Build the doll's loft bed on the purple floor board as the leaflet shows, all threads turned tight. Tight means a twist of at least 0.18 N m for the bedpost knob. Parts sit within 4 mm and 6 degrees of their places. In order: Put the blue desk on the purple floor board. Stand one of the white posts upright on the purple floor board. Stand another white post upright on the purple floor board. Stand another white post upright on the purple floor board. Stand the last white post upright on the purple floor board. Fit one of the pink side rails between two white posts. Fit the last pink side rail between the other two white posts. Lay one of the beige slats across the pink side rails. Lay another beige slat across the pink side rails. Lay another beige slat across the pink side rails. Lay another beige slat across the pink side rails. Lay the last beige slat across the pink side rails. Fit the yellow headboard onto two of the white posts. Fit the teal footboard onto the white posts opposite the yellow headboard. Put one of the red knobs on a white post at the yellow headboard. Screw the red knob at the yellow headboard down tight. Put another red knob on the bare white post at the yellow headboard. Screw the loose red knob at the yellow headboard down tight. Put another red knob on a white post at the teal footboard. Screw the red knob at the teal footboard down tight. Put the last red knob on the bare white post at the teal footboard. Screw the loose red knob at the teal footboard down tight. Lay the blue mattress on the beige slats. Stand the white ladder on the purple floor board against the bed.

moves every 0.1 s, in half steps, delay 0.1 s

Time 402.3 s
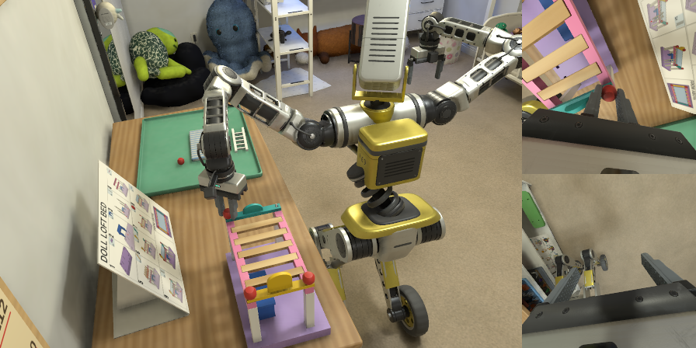C536 R642671623500600500597500523110e693628573 L463675454500600500410500544025e463615526

hold
hold
L498500501500502500500
hold
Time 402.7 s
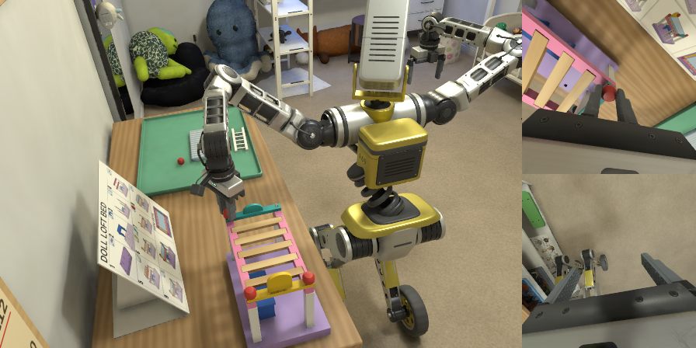C536 R642671623500600500597500523110e693628573 L463675454500600500434500576025e462615526

L498500501501504502500
L498500501501524502500e500500500
L498500501500542500500e494508500
L498500501500532500500
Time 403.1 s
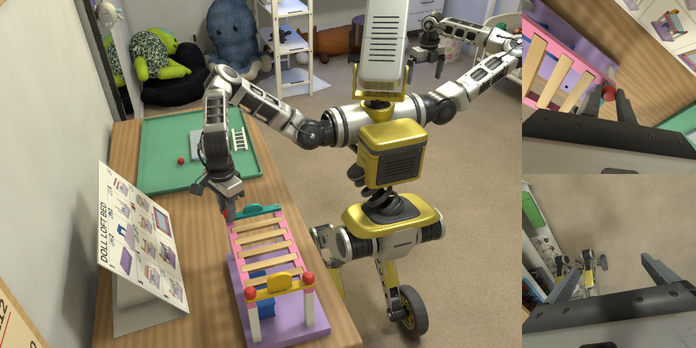C536 R642671623500600500597500523110e693628573 L463675454500600500441500580025e462615526

hold
hold
L498500501500502500515
hold
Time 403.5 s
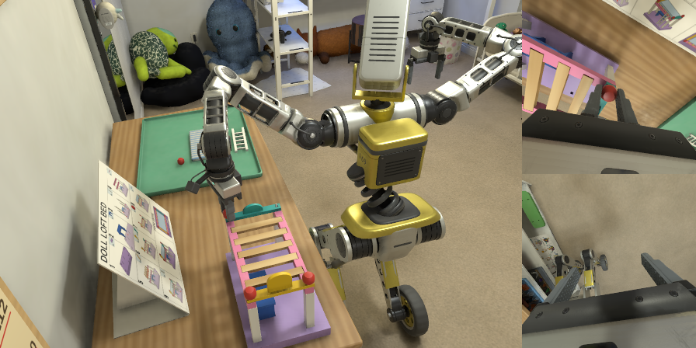C536 R642671623500600500597500523110e693628573 L463675454500600500452500588025e462616526

hold
hold
L502496499
L501480502
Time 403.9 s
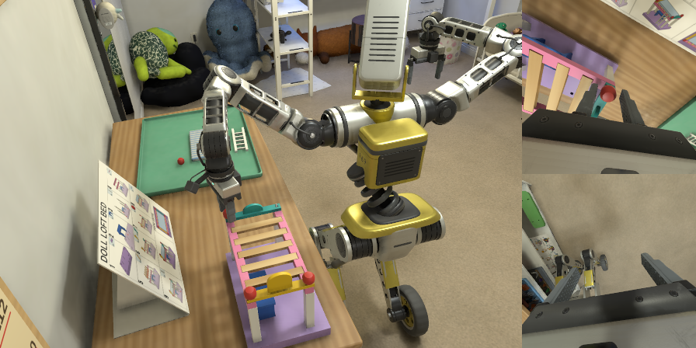C536 R642671623500600500597500523110e693628573 L463675454500600500453500588040e462615526

L498462507
L486460529500506500500e507496529
L475472557500514500500e508500554
L464496584500522500500e510502576
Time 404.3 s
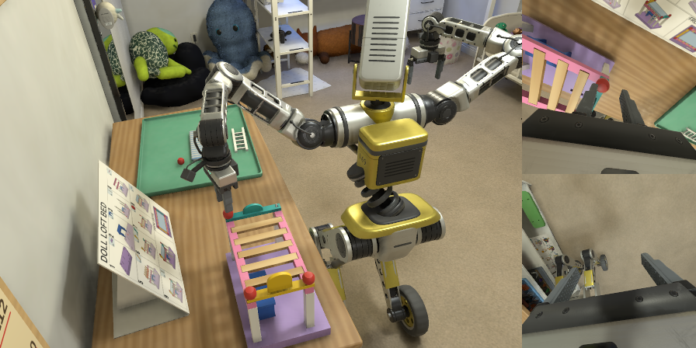C536 R642671623500600500597500523110e693628573 L461668458500600499456501590040e463614529

L458518598502526499500
L453532601502526499500
L453536601501526502500
L455536603501526502500
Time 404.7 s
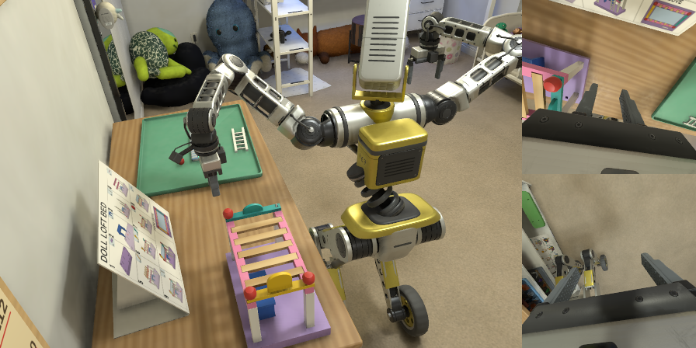C536 R642671623500600500597500523110e693628573 L451672479500600500474501596040e466616548

L455536603502524499500
L455538601502524499500
L455538601502526499500
L455536601501526502500
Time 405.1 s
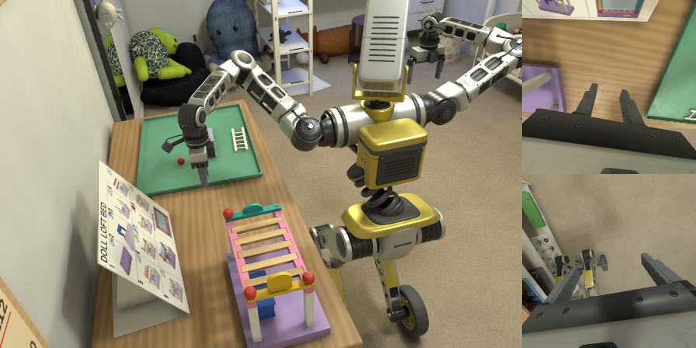C536 R642671623500600500597500523110e693628573 L443680499500600500490500600040e473620565

L453536601501526502500
L453536601502526499500
L455536601502526499500
L455536601501526502500
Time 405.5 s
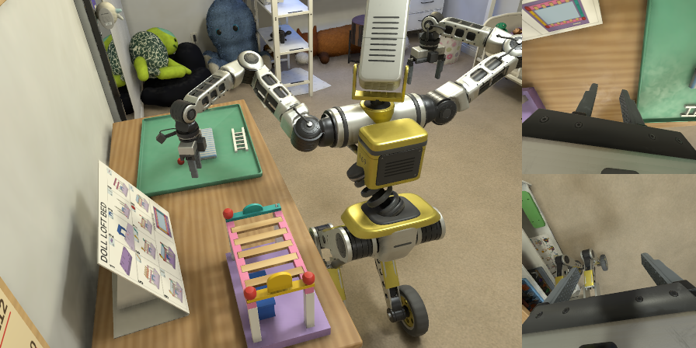C536 R642671623500600500597500523110e693628573 L432688522501600500510500599040e479625576

L455536601501526502500
L455536601500524500500
L455536601502524499500
L455536601502526501500
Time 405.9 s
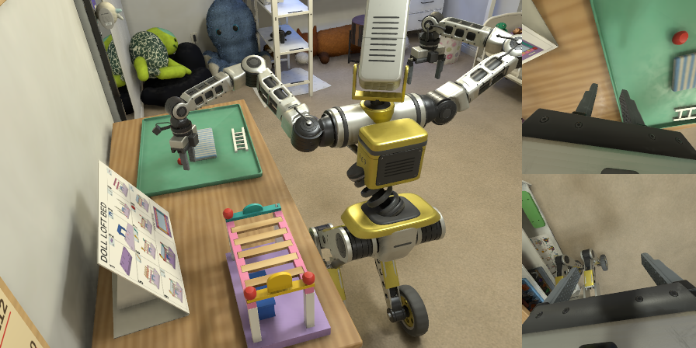C536 R642671623500600500597500523110e693628573 L421697547501600499532501595040e483631582

L455536601501526502500
L453536601501526502500
L454534599502524501500
L460530585502522499500
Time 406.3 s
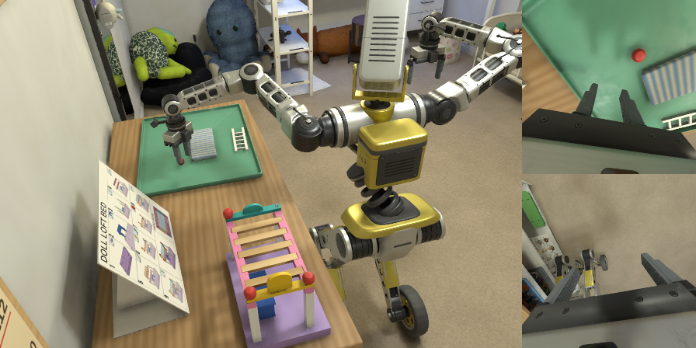C536 R642671623500600500597500523110e693628573 L412704567500600499548500588040e481639584

L468526568500518500500
L477520549501512502500
L482514532501508502500
L489508518501506502500
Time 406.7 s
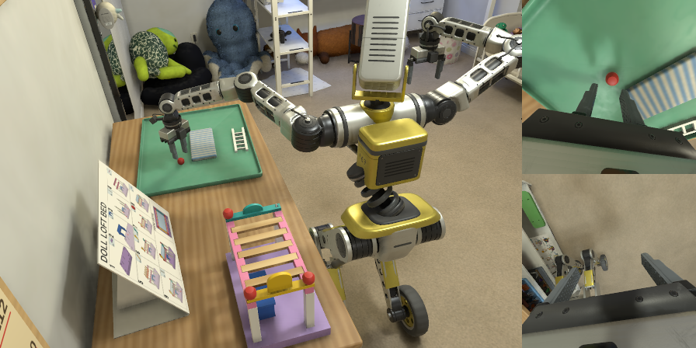C536 R642671623500600500597500523110e693628573 L405711583500600499560500580040e477646583

L494504508
L497502505
hold
hold
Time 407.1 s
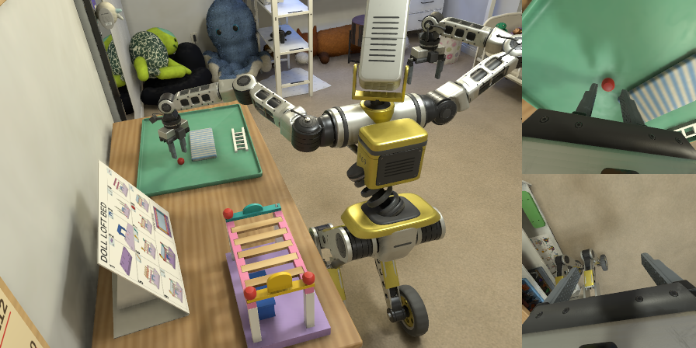C536 R642671623500600500597500523110e693628573 L404712586500600500562500579040e475647583

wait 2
L499510498502504499500
L499522496502506499500
L499532496500504500500
L499532498
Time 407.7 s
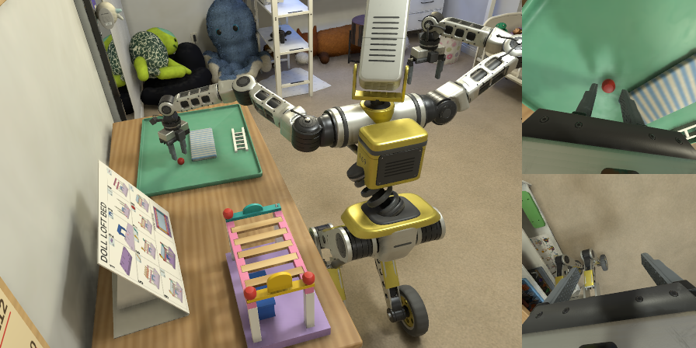C536 R642671623500600500597500523110e693628573 L404714585500600501563500577040e475648582

L500526500
L500518500
L500510500
hold
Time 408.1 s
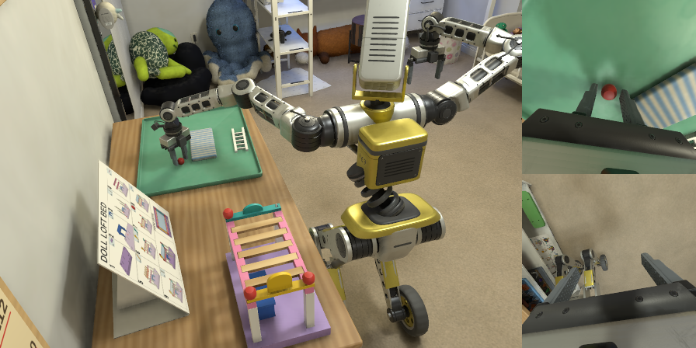C536 R642671623500600500597500523110e693628573 L404720585500600500564500577040e475651583

hold
hold
L500500500500500500460
hold
hold
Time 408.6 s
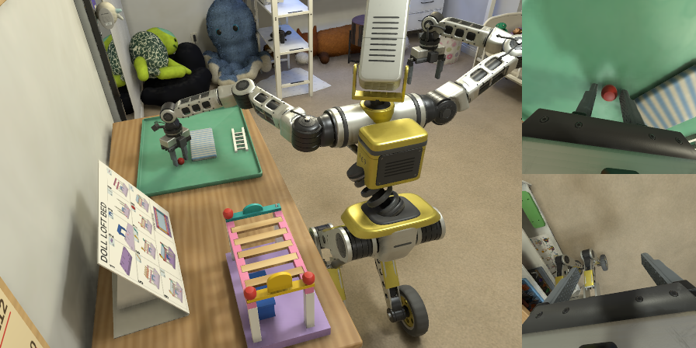C536 R642671623500600500597500523110e693628573 L404720585500600500564500577038e474651583

hold
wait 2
L500478500
L501456498500498500500
L511446486500484500500
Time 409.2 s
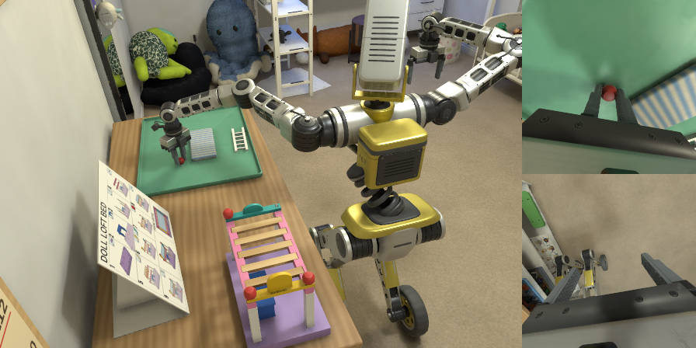C536 R642671623500600500597500523110e693628573 L404719585500600500564500577025e475650583

L521448473500466500500
L531460457500448500500
L539472447499434498500
L542478444499428498500
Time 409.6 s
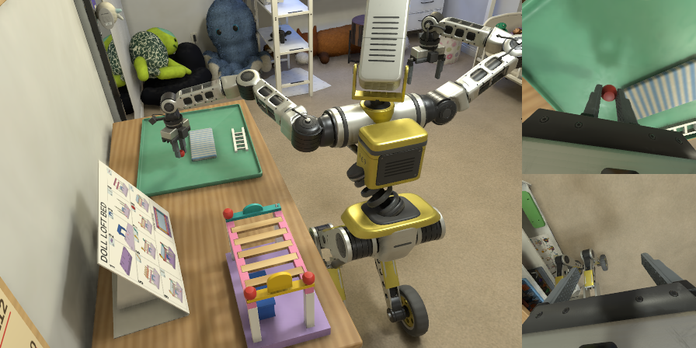C536 R642671623500600500597500523110e693628573 L407709581499600501549500587025e480643585

L542478444499428498500
L542480444499430498500
L541480442499430498500
L541478442499428498500
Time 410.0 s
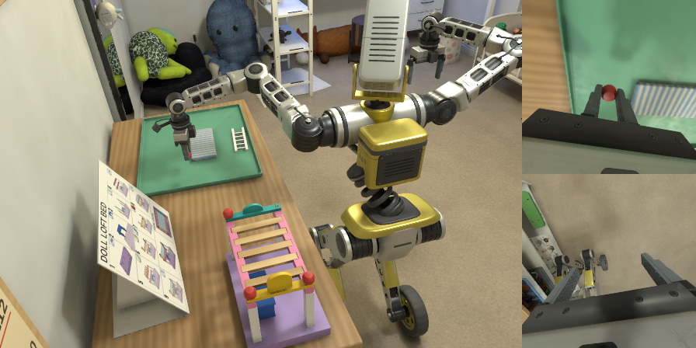C536 R642671623500600500597500523110e693628573 L417703567500600501490499600025e486639587

L541478442498428499500
L542480444498430499500
L542480444499430498500
L542480444500428500500
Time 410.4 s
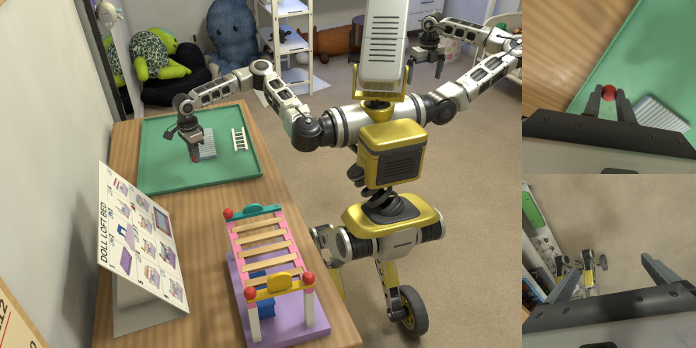C536 R642671623500600500597500523110e693628573 L425699556500600500445500583025e489638589

L541480442500428500500
L541478442499430498500
L541478442499430498500
L541480442499428498500
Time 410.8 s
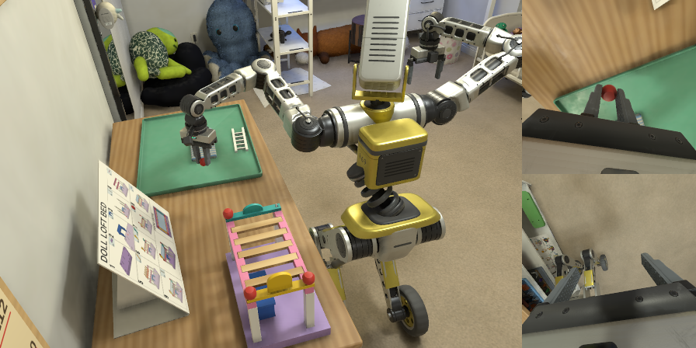C536 R642671623500600500597500523110e693628573 L435694543499600501409499542025e490637589

L541480442499428498500
L541480442499430498500
L544480443499430498500
L542478444498430499500
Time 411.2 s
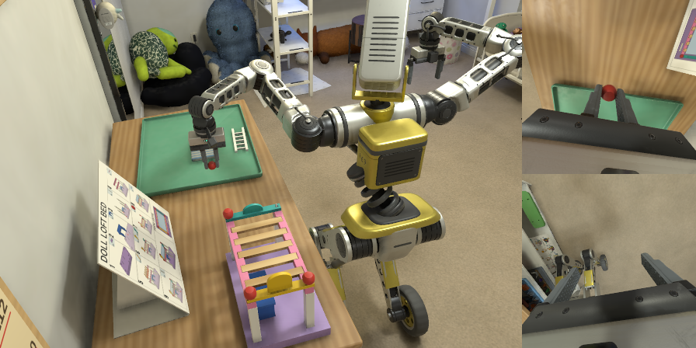C536 R642671623500600500597500523110e693628573 L444689530500600501401500488025e487637587

L539478443498430499500
L532480440500428500500
L528480440500428500500
L528480438500430500500
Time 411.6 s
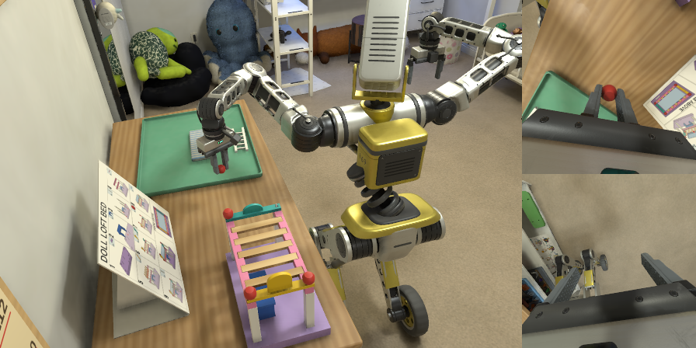C536 R642671623500600500597500523110e693628573 L454684516500600500426500433025e479638583

L529480437499430498500
L533480436499430498500
L536478437500430500500e463478446
L543478439500428500500e472466446
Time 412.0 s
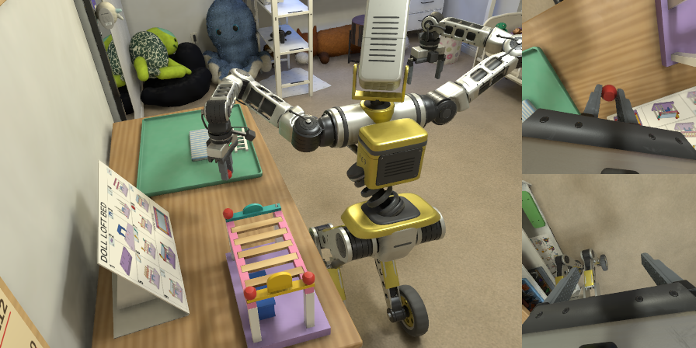C536 R642671623500600500597500523110e693628573 L459680504500600500465500406025e468638572

L547480440499428498500e466482441
L550480444499430498500e463494438
L554480449500430500500e474482439
L557478452500430500500e477484436
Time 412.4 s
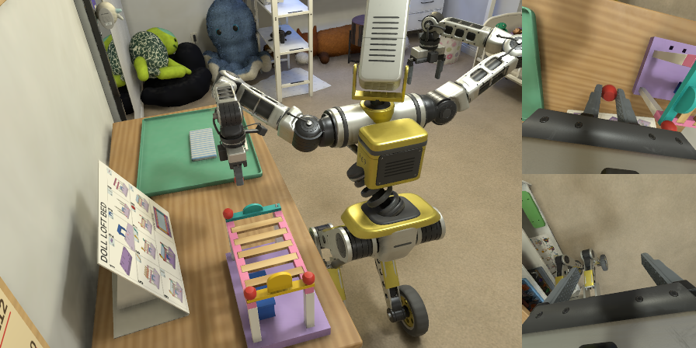C536 R642671623500600500597500523110e693628573 L471675489500600501526500403025e461633559

L555480453499430498500e481484435
L547480449499428498500e483484430
L544478443499428498500e489478426
L544480443499430498500e494480424
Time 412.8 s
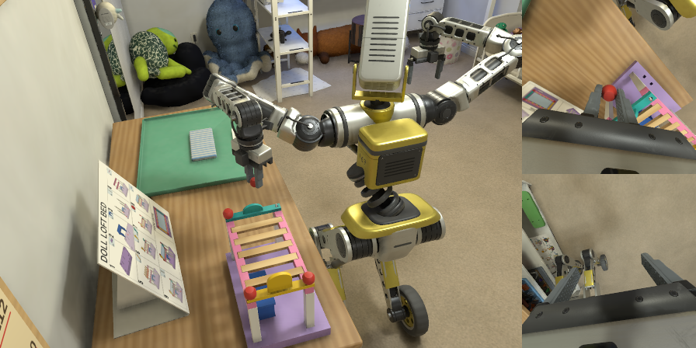C536 R642671623500600500597500523110e693628573 L482670478500600501573501431025e457628544

L540480444498432501500e494492423
L533482451498440501500e496500428
L528488460499450498500
L521498471499464498500
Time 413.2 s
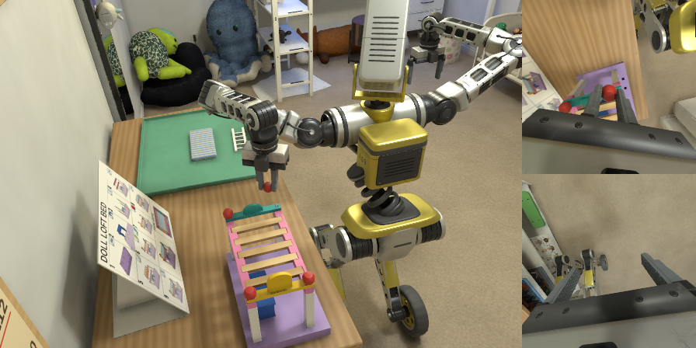C536 R642671623500600500597500523110e693628573 L491665466500600500597501476025e456626527

L515506481498476501500
L509508489498486501500
L505508494500494500500
hold
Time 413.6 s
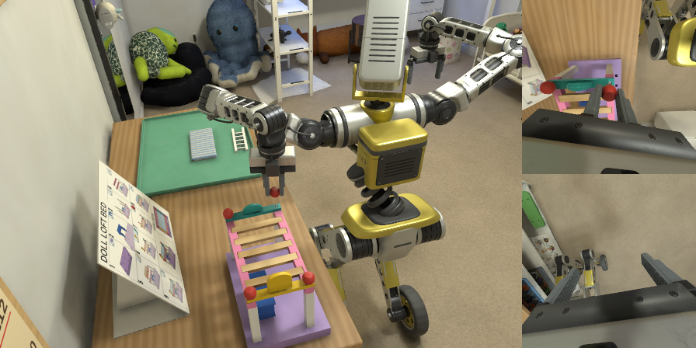C536 R642671623500600500597500523110e693628573 L495666461500600500600500496025e456626520

L500502500
hold
hold
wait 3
L498510501500470500500
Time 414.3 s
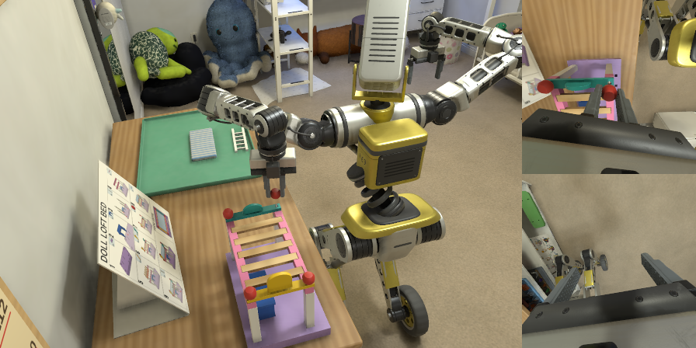C536 R642671623500600500597500523110e693628573 L495667461500600500600500497025e456626520

L498522501500446500500
L500526500500462500500
L502524501500488500500
L502518501500498500500
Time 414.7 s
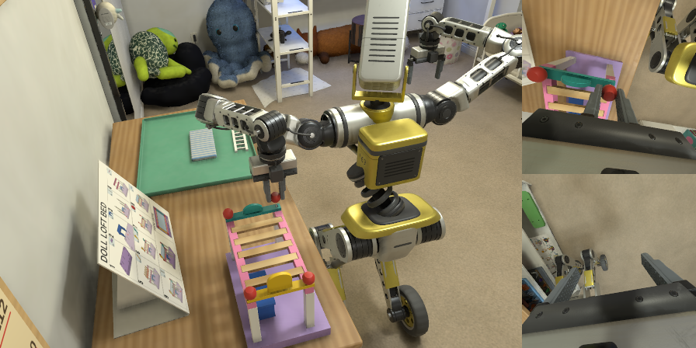C536 R642671623500600500597500523110e693628573 L495670461500600500598500522025e453631518

L500512500
L499510498
L500510500
hold
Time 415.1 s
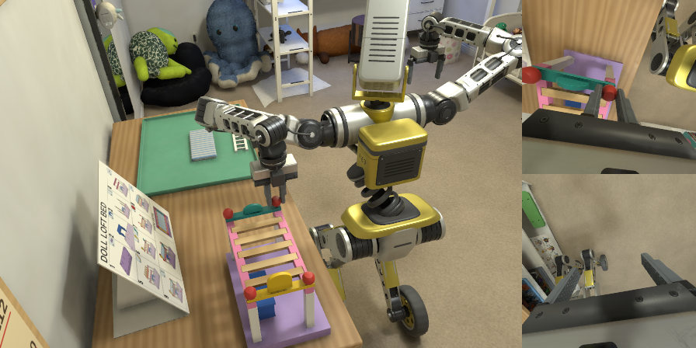C536 R642671623500600500597500523110e693628573 L495674461500600500597500523025e453633518

hold
L498504501500548500500
L498504501500596500500
L498504501500612500500
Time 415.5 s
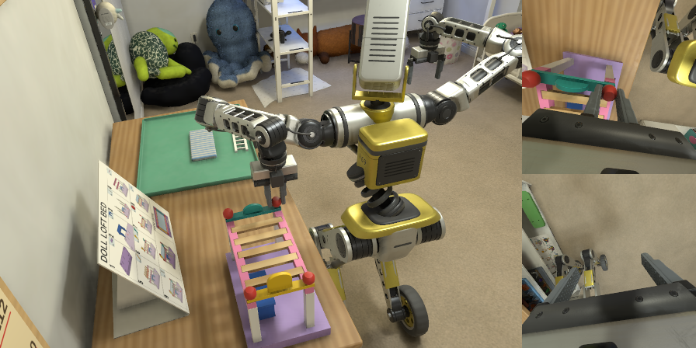C536 R642671623500600500597500523110e693628573 L495674461500600500600500509025e453631519

L498504501500612500500
L498504501501614502500
L498504501502614501500
L498504501502614499500
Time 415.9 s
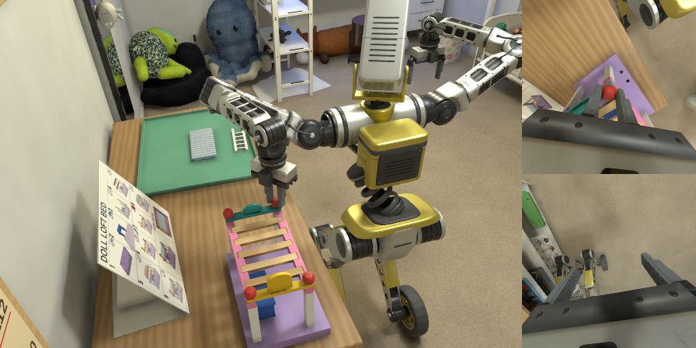C536 R642671623500600500597500523110e693628573 L495674461500600500573500432025e459620524

L498504501500614500500
L499504502501614502500
L499504502502614499500
L498504501502614499500
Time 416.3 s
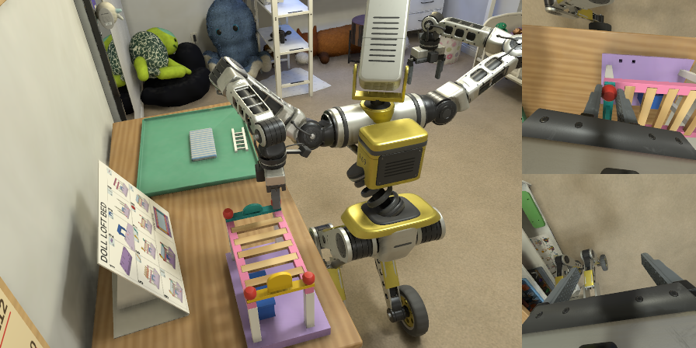C536 R642671623500600500597500523110e693628573 L495674461500600500496500400025e468609528

L498504501501614502500
L499504502501614502500
L499504502502614499500
L499504502502614499500e555468494
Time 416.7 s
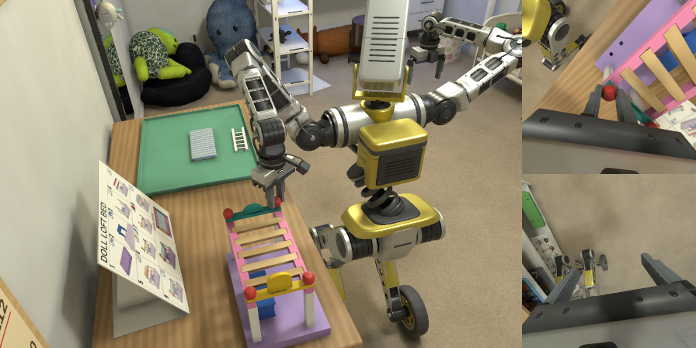C536 R642671623500600500597500523110e693628573 L495674461500600500429500429025e481598529

L500504500502616501500e530482495
L500504500502614499500e515492495
L499502502500614500500e510494499
L501502502500614500500e504498499
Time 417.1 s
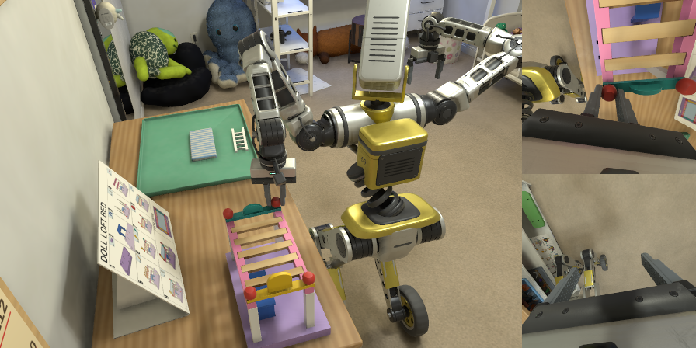C536 R642671623500600500597500523110e693628573 L495674461500600500402500518025e489594529

L500502500502614499500e499500498
L500502500500614500500e499502498
L500502500500614500500e498500501
L500502500500612500500e504498499
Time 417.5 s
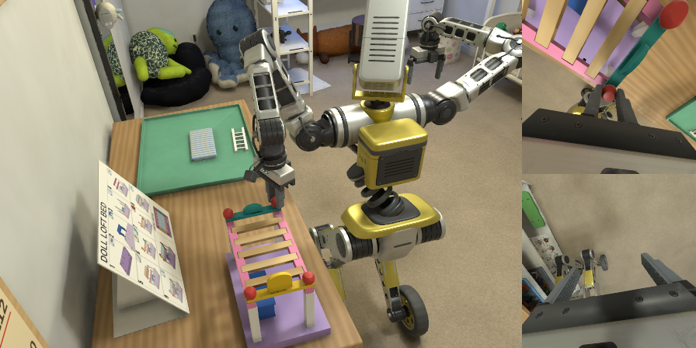C536 R642671623500600500597500523110e693628573 L495674461500600500450500587025e489594529

L500502500500612500500e508496498
L500502500500612500500e504498499
L500502500500604500500e500500500
L498502501500566500500
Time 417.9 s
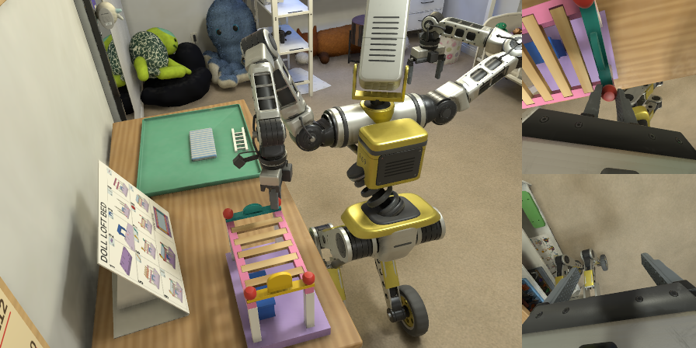C536 R642671623500600500597500523110e693628573 L495674461500600500532500595025e490593528

Le500500500
hold
L500502500500500500500
hold
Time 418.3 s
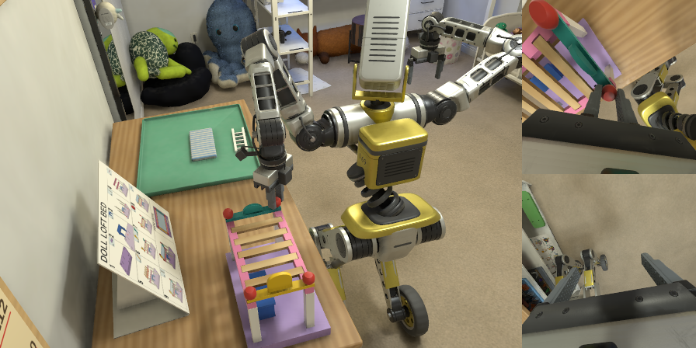C536 R642671623500600500597500523110e693628573 L495674461500600500558500581025e490593528

L500502500500492500510
L500502500500452500509
L500502500500408500500
L498500501500390500500e428542503
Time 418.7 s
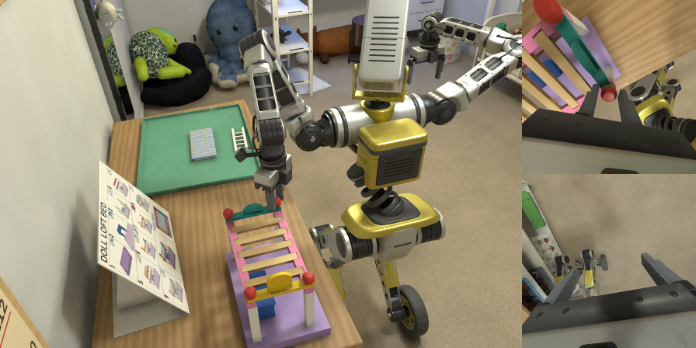C536 R642671623500600500597500523110e693628573 L495674461500600500546500589034e488594528

L500500500500388500500
L500500500500388500500
L500500500500388500500
L500500500499388498500e443556490
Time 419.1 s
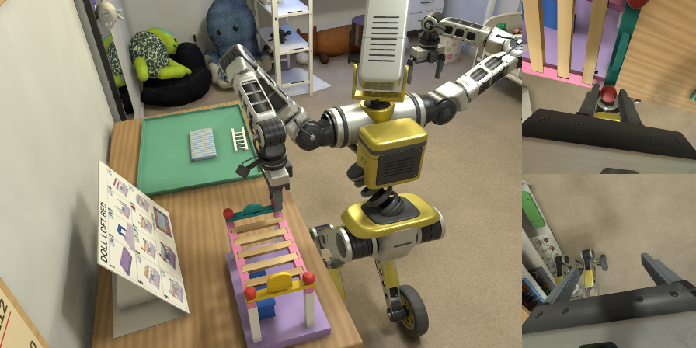C536 R642671623500600500597500523110e693628573 L495674461500600500474500596034e473604528

L500500500500388500500
L500500500500388500500
L502500499500388500500e459554481
L500502500500388500500
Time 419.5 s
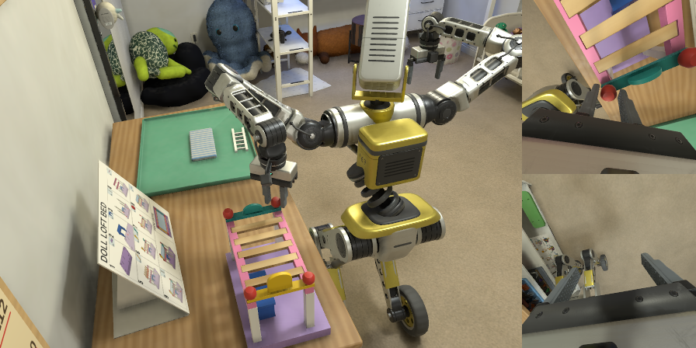C536 R642671623500600500597500523110e693628573 L495674461500600500410500543034e462615526

L500502500500388500500
L500500500500388500500e472554477
L500500500500388500500
L500500500500388500500
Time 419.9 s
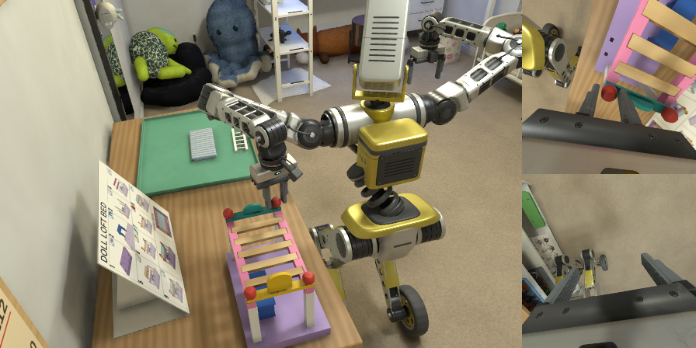C536 R642671623500600500597500523110e693628573 L495674461500600500413500450034e455627521

L500500500500388500500e492522488
L500500500500388500500e501498498
L500500500500388500500e502492501
L500502500500388500500e499502498
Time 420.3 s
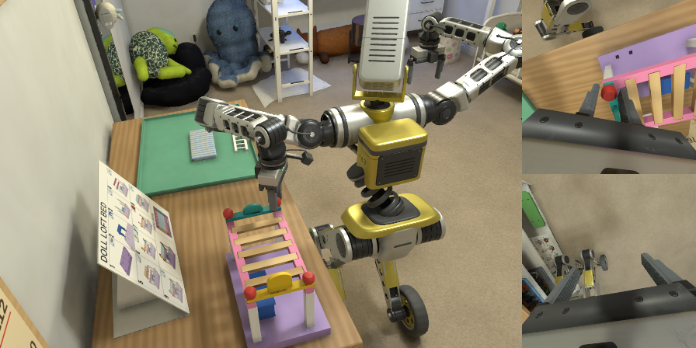C536 R642671623500600500597500523110e693628573 L495674461500600500481500402034e453633518

L500500500500388500500e499502498
L500500500500388500500e502498499
L500500500501388502500e499500498
L500500500500388500500e499504498
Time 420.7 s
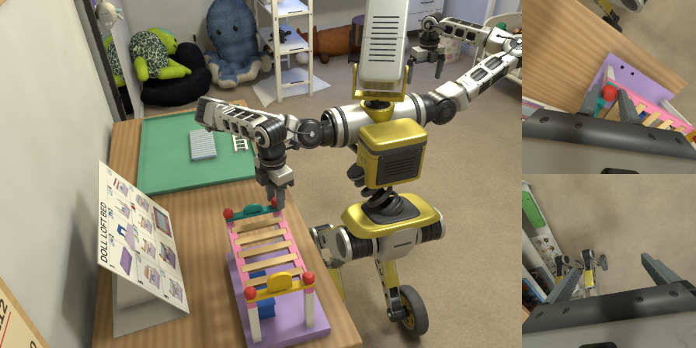C536 R642671623500600500597500523110e693628573 L495674461500600500561500421034e453633518

L500500500500388500500e501498502
L500500500500388500500
L500500500500396500500
L500502500500434500500
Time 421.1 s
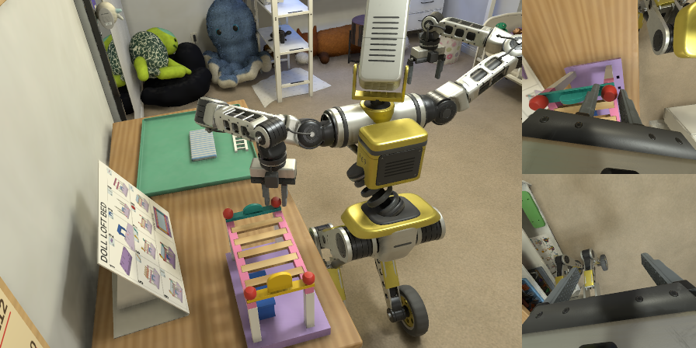C536 R642671623500600500597500523110e693628573 L495674461500600500600500494034e452635517

hold
hold
hold
L500500500500548500466
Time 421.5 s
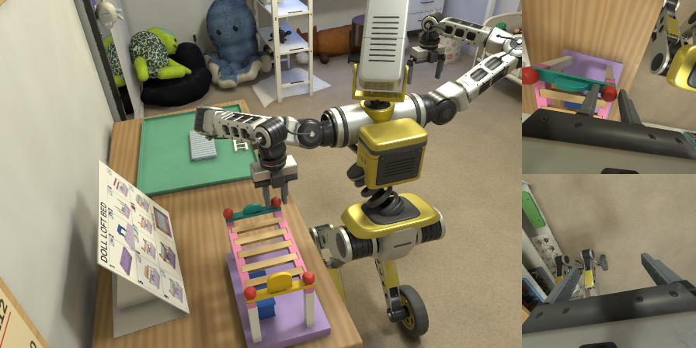C536 R642671623500600500597500523110e693628573 L495674461500600500597500523034e451638515

L500500500500594500500
L500500500500610500500
L498498501500612500500
L498498501500612500500
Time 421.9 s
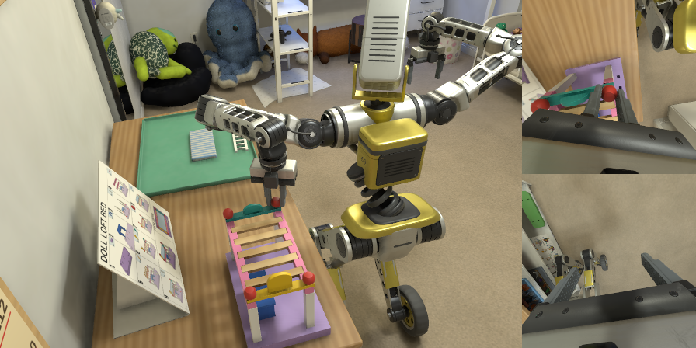C536 R642671623500600500597500523110e693628573 L495674461500600500595500468025e453631519

L500500500500612500500
L500500500500612500500
L498500501500612500500
L498500501500612500500
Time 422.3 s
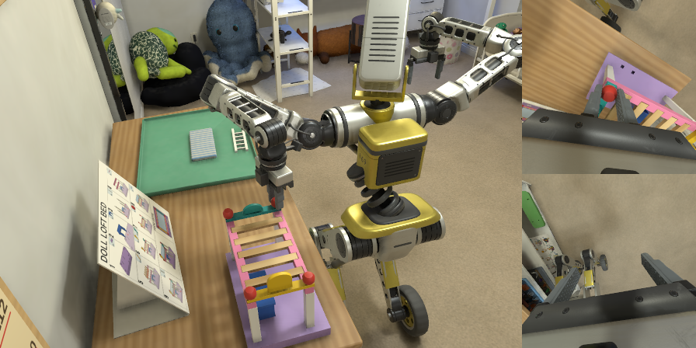C536 R642671623500600500597500523110e693628573 L495674461500600500538500408025e460619524

L500500500500612500500
L500500500500612500500
L498500501500612500500
L498500501500612500500
